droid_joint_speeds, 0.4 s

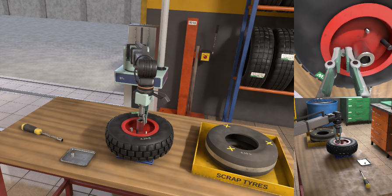R joints -18 97 165 165 -1 -97 -59, 796 243 127, 1 -2 -100, 98 -22 2, 9. Torso joints 566. Base. Camera 1614 426 586, -90 -19 -39, -23 97 5

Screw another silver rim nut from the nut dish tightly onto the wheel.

[0.00, 0.00, 0.001, 0.001, 0.00, -0.01, 2.18, 1.00, 0.000, 0.000, 0.000, 0.000]
